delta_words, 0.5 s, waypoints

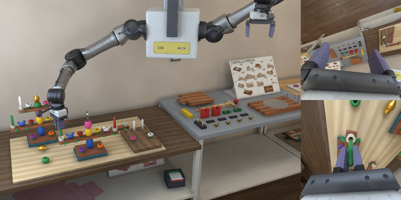R -481 818 1602, 1 100 0, -67 1 74, 13. L 500 318 1548, 0 100 0, -99 0 11, 94. Base. Camera 1037, 0 39 92, 100 0 0

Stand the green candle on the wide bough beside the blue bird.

R down 8 tipaway 0 close 4 L right 0 B500500501
